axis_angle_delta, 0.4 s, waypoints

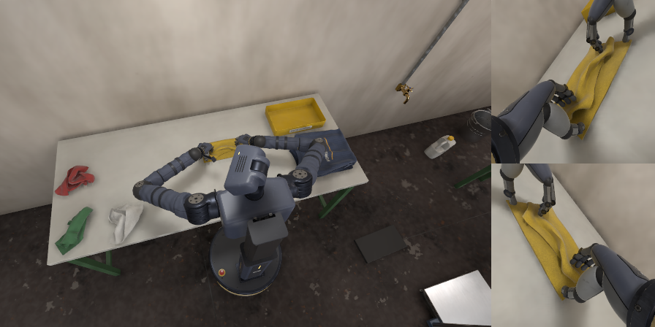R 523 -94 829, 9 5 -99, 86 50 11, 50, tips 15 14 124, 21 79 126, 4 79 126, -12 79 122, -28 82 109. L 523 113 828, 9 -7 -99, -82 56 -11, 50, tips 15 -14 124, 21 -79 125, 4 -80 125, -13 -80 122, -28 -82 110. Base. Camera -318 183 2170, 47 -18 -87, -27 -96 5

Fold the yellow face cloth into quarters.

right position: 0.0 -0.4 7.2; rotation: -0.16 0.17 0.97 9.4; gripper: 5.0; thumb: 0.0 0.0 0.0; index: 0.0 0.0 0.0; middle: 0.0 0.0 0.0; ring: 0.0 -0.1 0.0; little: 0.0 -0.1 0.0
left position: -0.4 2.0 7.7; rotation: 0.11 0.26 0.96 9.1; gripper: 5.0; thumb: 0.0 0.0 0.0; index: 0.0 0.0 0.0; middle: 0.0 0.0 0.0; ring: 0.0 0.0 0.0; little: 0.0 0.0 0.0
base: 0.0 0.0 0.0
